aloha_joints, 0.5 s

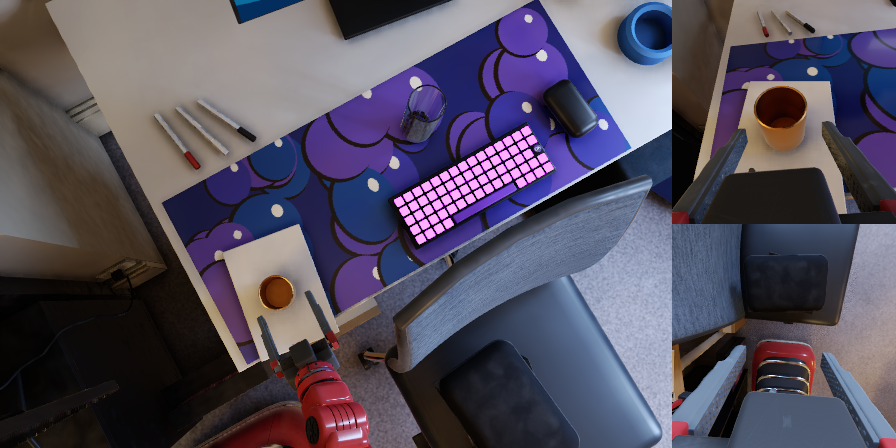R joints 30 37 -33 5 22 -39 46, 593 43 1019, 0 0 -100, 0 -100 0, 80. L joints 8 1 -28 34 -98 -24 38, 395 428 821, 2 78 -62, 100 -2 0, 80. Torso joints 621. Camera 487 407 1887, 5 10 -99, 87 -49 -1
[0.143, 0.013, -0.495, 0.587, -1.718, -0.426, 0.671, 1.00, 0.529, 0.646, -0.582, 0.094, 0.383, -0.689, 0.798, 1.00, 0.621]

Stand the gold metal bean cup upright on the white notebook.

[-0.128, 0.070, -0.450, 0.623, -1.899, -0.502, 0.593, 1.00, 0.530, 0.646, -0.582, 0.095, 0.383, -0.690, 0.799, 1.00, 0.621]
